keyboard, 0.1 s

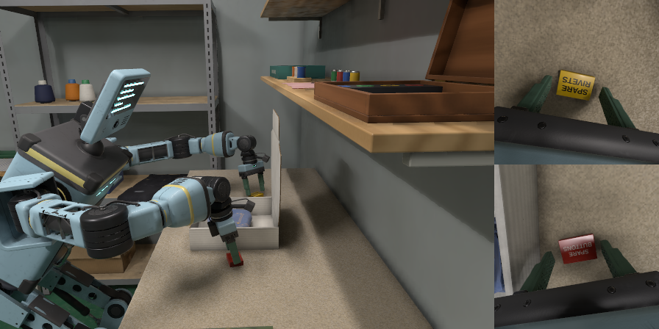R -48 530 941, 23 97 7, 27 1 -96, 73. L 29 528 1468, 17 97 -18, -73 0 -68, 75. Base. Camera 561, 0 27 96, 100 1 0

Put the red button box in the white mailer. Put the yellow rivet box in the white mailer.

R> f5 x3 L> f5 x3
